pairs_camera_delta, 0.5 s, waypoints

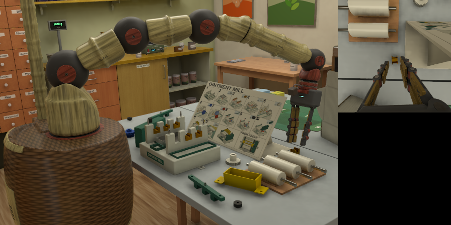R 458 92 1332, -14 98 14, -61 -19 77, 34. Base. Camera 1254, -6 -96 -28

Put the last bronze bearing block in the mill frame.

position x=-4 y=+20 z=+2 rotation rx=+0.0 ry=-1.1 rz=-0.2 | base forward=+0 left=+0 turn_left=+0.0
